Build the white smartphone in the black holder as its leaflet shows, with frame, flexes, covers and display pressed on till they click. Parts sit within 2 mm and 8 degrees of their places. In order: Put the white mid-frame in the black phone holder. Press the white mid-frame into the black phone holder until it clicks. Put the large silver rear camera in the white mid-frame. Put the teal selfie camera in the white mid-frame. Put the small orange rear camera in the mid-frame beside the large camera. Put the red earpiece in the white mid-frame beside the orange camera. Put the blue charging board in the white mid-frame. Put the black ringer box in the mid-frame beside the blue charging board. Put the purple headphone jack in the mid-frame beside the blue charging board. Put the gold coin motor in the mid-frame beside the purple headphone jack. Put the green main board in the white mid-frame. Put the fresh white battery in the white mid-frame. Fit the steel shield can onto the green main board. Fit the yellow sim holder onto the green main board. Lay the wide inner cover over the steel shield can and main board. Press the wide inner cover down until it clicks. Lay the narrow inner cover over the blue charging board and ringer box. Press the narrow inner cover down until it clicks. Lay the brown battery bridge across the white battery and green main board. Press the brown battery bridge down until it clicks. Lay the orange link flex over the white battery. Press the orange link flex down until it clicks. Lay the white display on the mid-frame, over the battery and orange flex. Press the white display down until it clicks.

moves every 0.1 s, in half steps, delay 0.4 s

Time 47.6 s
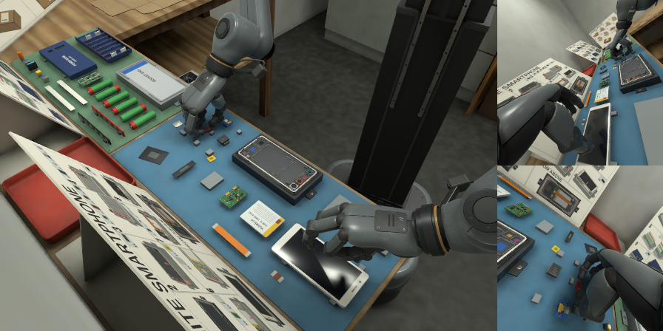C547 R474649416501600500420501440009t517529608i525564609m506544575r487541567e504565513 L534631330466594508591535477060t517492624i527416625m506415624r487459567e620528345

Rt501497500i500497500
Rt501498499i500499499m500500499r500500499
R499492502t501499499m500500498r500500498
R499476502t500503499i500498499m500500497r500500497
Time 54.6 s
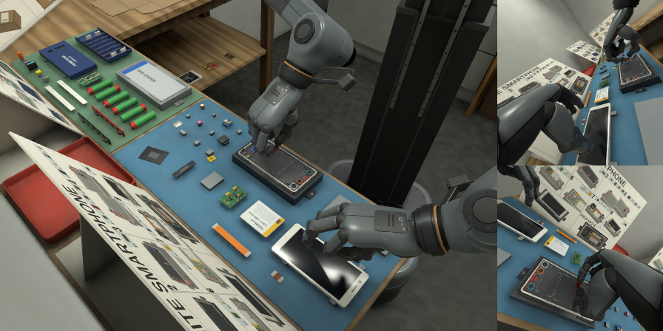C547 R513636385500600501421501439002t517532608i525557609m506544571r487540563e508583490 L534631330466594508591535477060t517492624i527416625m506415624r487459567e620528344

R506524497
R501512503
hold
R500500500
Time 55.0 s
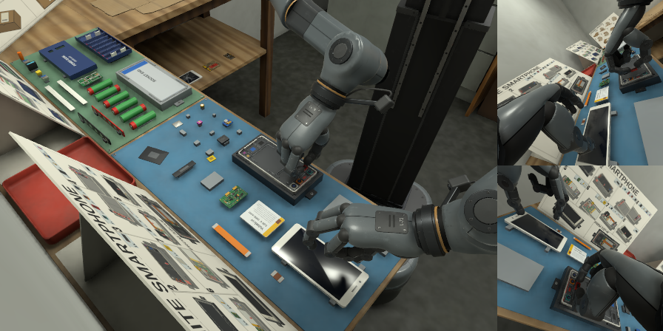C547 R525639376500600501420501440002t517532608i525557609m506544571r487540563e515590477 L534631330466594508591535477060t517492624i527416625m506415624r487459567e620528344

hold
R500502500
R501506498500498500500
R501508498500496500500
R501506498
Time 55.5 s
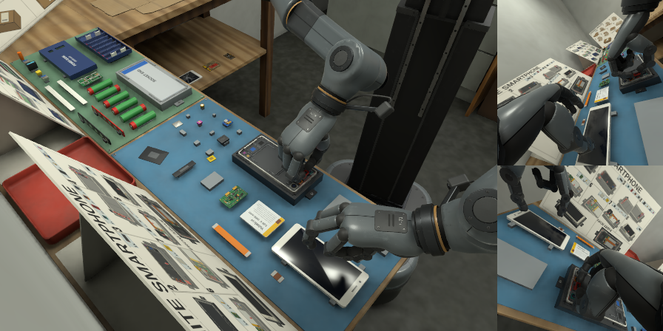C547 R525641376500600501420501440002t517532608i525557609m506544571r487540563e516591476 L534631330466594508591535477060t517492624i527416625m506415624r487459567e620528344

R500504500
R500502500
hold
hold
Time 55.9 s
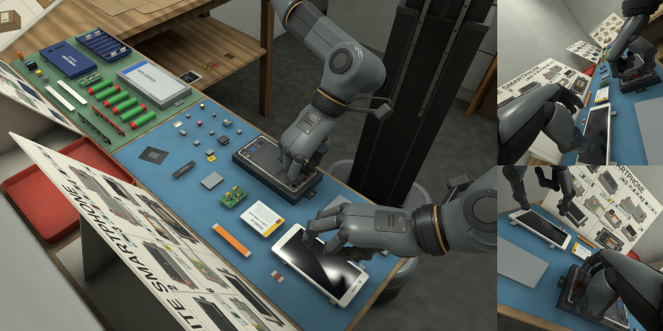C547 R525643375500600501421501439002t517532608i525557609m506544571r487540563e516591476 L534631330466594508591535477060t517492624i527416625m506415624r487459567e620528344

hold
hold
hold
hold
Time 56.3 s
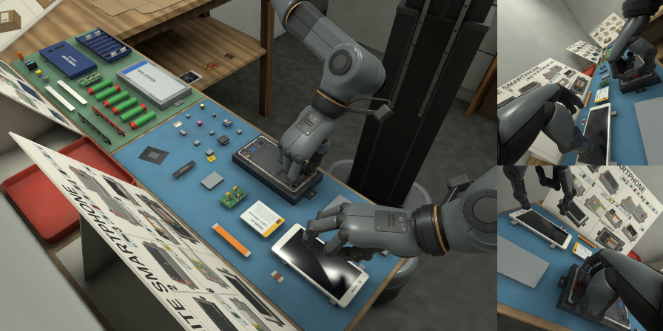C547 R525643375500600501421501439002t517532608i525557609m506544571r487540563e516591476 L534631330466594508591535477060t517492624i527416625m506415624r487459567e620528344

hold
R499500502
Ri500499500
Rt500501500
Rt500499500i500501500
Rt500498500i500502500
Rt500497500i500503500
Rt500498500i500504500m500500502r500500501
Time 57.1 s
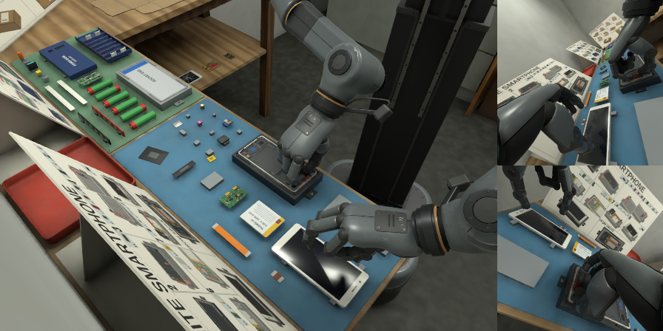C547 R525643376500600501421501439002t517532608i525557609m506544571r487540563e516590476 L534631330466594508591535477060t517492624i527416625m506415624r487459567e620528344

Rt500500499r500500502
Rm500500502
R500498500t500499500i500503500m500500502r500500502
R499482502t500497500i500504500
